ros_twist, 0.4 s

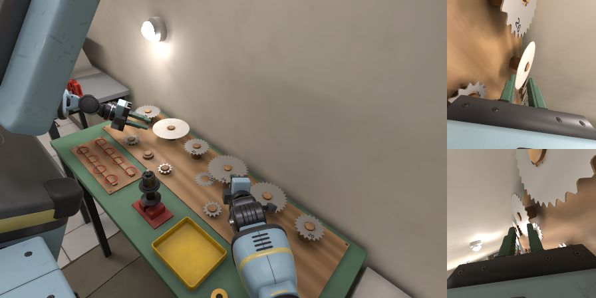R 601 -135 82, 60 71 -38, -24 -29 -93, 24. L 584 313 72, 72 -59 -37, 28 -24 93, 24. Base. Camera 139 -455 652, 61 49 -62, 69 -72 10

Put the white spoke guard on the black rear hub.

right_twist: {linear: {x: 0.000, y: 0.000, z: 0.000}, angular: {x: 0.00, y: 0.00, z: 0.00}}
right_gripper: {position: 0.024}
left_twist: {linear: {x: 0.051, y: -0.035, z: -0.035}, angular: {x: 0.00, y: 0.00, z: 0.00}}
left_gripper: {position: 0.024}
cmd_vel: {linear: {x: 0.000, y: 0.000}, angular: {z: 0.000}}
